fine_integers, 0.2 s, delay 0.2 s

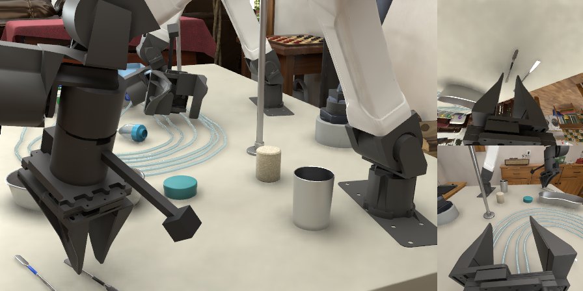R 297 -100 101, -17 97 -16, 96 20 18, 75. L 460 395 25, 26 -25 -93, 77 64 4, 26. Camera 401 846 303, -17 -93 -33, -98 18 0
29659,-10015,10091,-10714,-15482,-11348,7500,46039,39516,2496,11916,25199,-1649,2562

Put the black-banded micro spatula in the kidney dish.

29684,-10026,10091,-10715,-15486,-11357,7500,46229,39851,1371,11806,25298,-2009,2525
